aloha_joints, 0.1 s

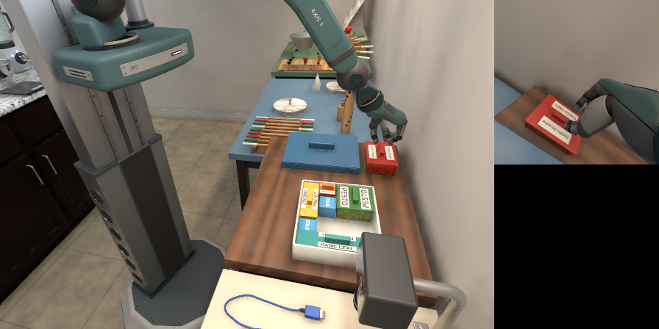R joints -31 74 71 -3 15, 644 373 89, -6 15 -99, 95 32 0, 12, tips 15 28 124, 16 66 125, 6 44 75. Torso joints 881. Base. Camera 746 -420 538, -49 65 -58, 83 56 -7
[-0.534, 1.296, 1.231, -0.044, 0.268, 0.13, 0.015, 0.028, 0.124, 0.016, 0.066, 0.125, 0.006, 0.044, 0.075, 0.881, 0.000, 0.000, 0.000]

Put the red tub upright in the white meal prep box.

[-0.549, 1.330, 1.191, -0.045, 0.289, 0.13, 0.015, 0.027, 0.124, 0.015, 0.067, 0.125, 0.006, 0.043, 0.075, 0.882, 0.000, 0.000, 0.000]
